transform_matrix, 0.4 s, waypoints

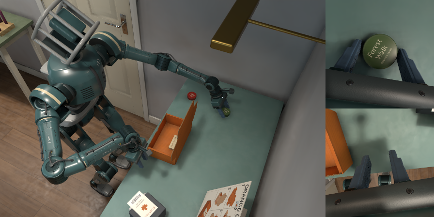R 480 -179 933, 22 3 -98, 8 -100 -1, 32. L 700 364 817, 49 0 -87, -1 -100 0, 63. Base. Camera 867 -659 2061, -31 55 -78, 89 46 -3
right matrix: 0.973 0.077 0.219 0.480 0.071 -0.997 0.031 -0.179 0.221 -0.014 -0.975 0.933; gripper: 0.032
left matrix: 0.870 -0.008 0.494 0.700 -0.008 -1.000 -0.001 0.364 0.494 -0.004 -0.870 0.817; gripper: 0.063
base: 0.000 0.000 0.000

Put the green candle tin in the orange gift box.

left matrix: 0.870 -0.006 0.493 0.700 -0.008 -1.000 0.001 0.364 0.493 -0.005 -0.870 0.817; gripper: 0.051
